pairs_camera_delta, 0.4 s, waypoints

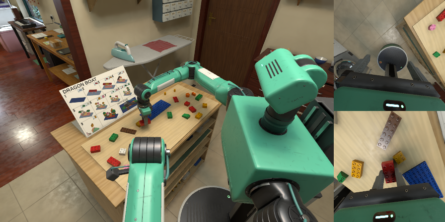R -132 59 1041, -3 76 64, -42 -59 69, 30. L -48 254 533, -2 76 65, 0 -65 76, 110. Base. Camera 792, 3 -76 -65

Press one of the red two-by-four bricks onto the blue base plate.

R: position x=+21 y=-62 z=+74 rotation rx=+0.6 ry=-12.6 rz=-10.6 grip=-10 | L: position x=+0 y=+0 z=+0 | base forward=+0 left=+0 turn_left=+0.0
